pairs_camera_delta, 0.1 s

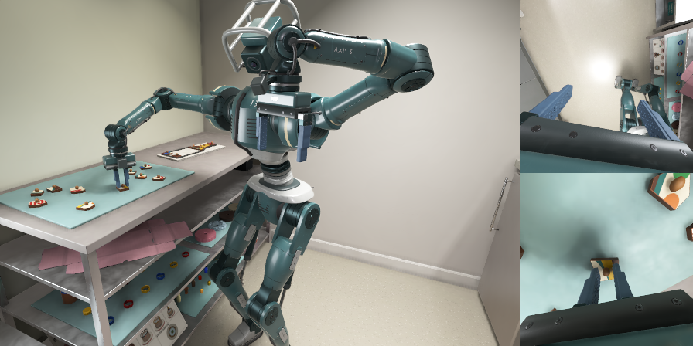R -554 44 1197, -2 95 32, 77 -18 61, 22. L 44 -50 632, -3 95 32, -65 -26 71, 110. Base. Camera 1335, 3 -95 -32

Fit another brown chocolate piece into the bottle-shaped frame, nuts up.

R: position x=+0 y=+0 z=+0 grip=-13 | L: position x=+0 y=+0 z=+0 | base forward=+0 left=+0 turn_left=+0.0
